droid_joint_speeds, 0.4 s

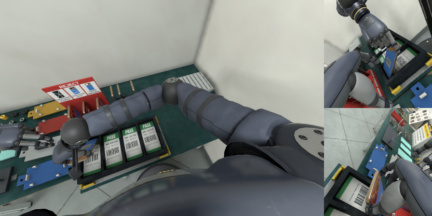R joints 66 -12 -93 93 54 -59 17, 290 271 163, 5 0 -100, -1 100 0, 49, tips 14 3 125, 15 90 126, 6 45 63, -10 43 56, -22 42 51. L joints 55 89 -70 97 136 -77 -102, 366 400 211, 1 -18 -98, 12 98 -17, 90, tips 15 6 124, 24 -100 125, 6 -99 125, -10 -40 66, -22 -39 60. Torso joints 778. Base. Camera 115 -20 674, 50 -15 -85, -29 -96 0

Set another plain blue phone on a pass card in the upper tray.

[-0.55, 0.02, 0.02, -0.04, -0.45, -0.09, -0.16, 0.65, 0.000, 0.000, 0.000, 0.000, 0.000, 0.000, 0.000, 0.000, 0.000, 0.000, 0.000, 0.000, 0.000, 0.000, 0.000, 0.00, 0.00, 0.00, 0.00, 0.00, 0.01, -0.01, 0.06, 0.000, 0.000, 0.000, 0.000, 0.000, 0.000, 0.000, 0.000, 0.000, 0.000, 0.000, 0.000, 0.000, 0.000, 0.000, 0.003, 0.000, 0.000, 0.000]
